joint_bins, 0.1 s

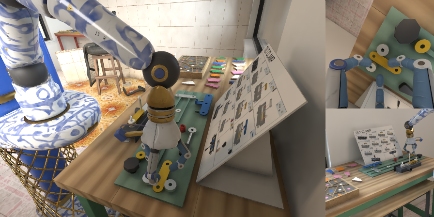R joints 23 43 25 89 -35 55 -75, 580 -103 889, 1 -19 -98, -3 98 -19, 40, tips 0 -28 132, 24 14 132, -24 14 132. Torso joints 521. Base. Camera 704 -356 1246, -34 79 -52, 93 36 -6

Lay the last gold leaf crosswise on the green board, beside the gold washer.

128 128 128 128 128 128 128 73 128 128 128 128 128 128 128 128 128 128 128 128 128
